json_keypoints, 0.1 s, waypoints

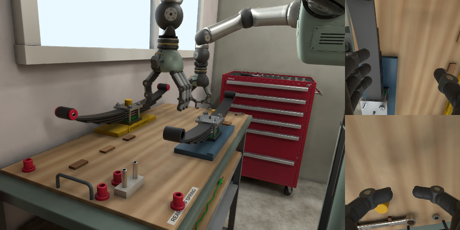R 526 -219 81, -1 0 -100, 99 -17 -1, 25, tips 0 -22 129, 23 103 129, 0 21 131, -23 103 129. L 456 318 191, 0 0 -100, 100 0 0, 93, tips 0 56 145, 23 -54 147, 0 -54 147, -23 -54 147. Base. Camera 150 967 343, 39 -89 -26, -91 -41 5
{"right": {"points": [528.0, -218.8, 200.9, 504.1, -214.7, 81.2, 548.8, -222.5, 80.6], "thumb": [0.0, -22.2, 128.9], "index": [23.0, 102.7, 129.0], "middle": [0.0, 20.9, 130.6], "ring": [-23.0, 102.7, 129.1]}, "left": {"points": [456.4, 317.5, 310.8, 512.3, 317.9, 190.6, 399.7, 318.3, 191.0], "thumb": [0.0, 56.2, 144.9], "index": [23.0, -54.1, 147.0], "middle": [0.0, -54.0, 147.0], "ring": [-23.0, -54.0, 147.0]}, "base": [0.0, 0.0, 0.000]}

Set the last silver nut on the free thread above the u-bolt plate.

{"right": {"points": [543.7, -266.2, 192.1, 520.4, -262.4, 72.3, 564.7, -270.5, 71.9], "thumb": [0.0, -22.6, 129.0], "index": [23.0, 101.8, 129.7], "middle": [0.0, 20.8, 130.5], "ring": [-23.0, 103.1, 129.2]}, "left": {"points": [456.2, 318.2, 309.7, 512.2, 318.7, 189.4, 398.9, 319.1, 190.0], "thumb": [0.0, 56.9, 144.8], "index": [23.0, -53.8, 146.9], "middle": [0.0, -53.7, 146.9], "ring": [-23.0, -53.6, 146.9]}, "base": [-0.3, -0.3, 0.000]}
